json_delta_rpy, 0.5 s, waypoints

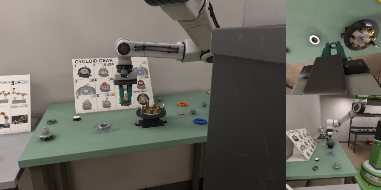R 680 55 117, 0 0 -100, 0 -100 0, 23. Base. Camera -188 187 389, 94 -22 -28, -24 -97 -1

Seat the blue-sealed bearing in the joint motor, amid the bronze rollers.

{"arm": {"position": {"x": -14.4, "y": -100.8, "z": 9.2}, "rotation": {"roll": -0.2, "pitch": 0.3, "yaw": 0.0}, "grip": 0.00}}
